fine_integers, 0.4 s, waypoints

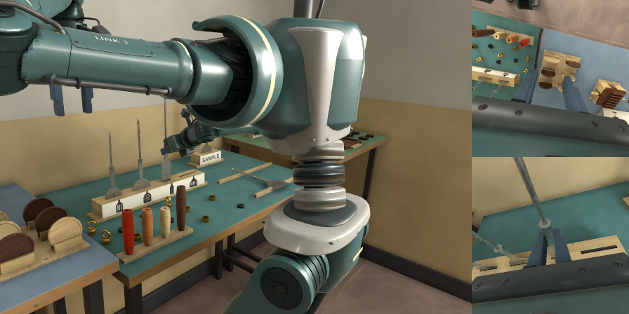R 535 -100 163, 87 -7 -50, -8 -100 0, 13. L 322 329 380, 0 0 -100, 8 100 0, 42. Base. Camera -313 681 502, 56 -78 -30, -80 -59 4
53549,-10048,16261,26820,-1049,15557,1339,32169,32937,38028,1303,31363,21,4208,0,0,0

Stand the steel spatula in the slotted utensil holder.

53537,-9983,15501,26812,-1048,15566,43,32222,32934,38079,1113,31334,81,4208,41,49,8
